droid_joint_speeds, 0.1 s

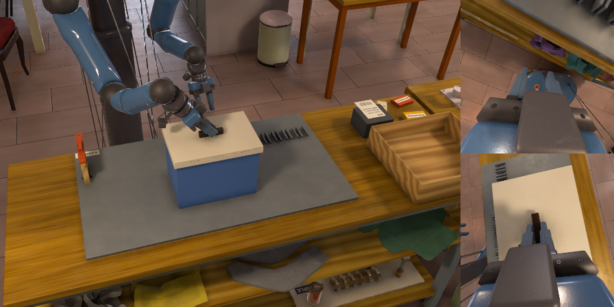R joints -11 40 87 36 -103 -48, 649 23 243, 18 62 -77, 96 -27 1, 16. L joints 0 -39 142 0 -80 0, 287 215 32, 39 0 -92, 0 -100 0, 40. Torso joints 646. Base. Camera 1709 -607 1200, -63 42 -65, 54 84 2

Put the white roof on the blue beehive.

[0.02, -0.05, -0.01, 0.00, 0.04, -0.04, 1.00, -0.01, 0.00, 0.00, 0.00, 0.00, 0.01, 0.58, 0.000, 0.000, 0.000, 0.00]
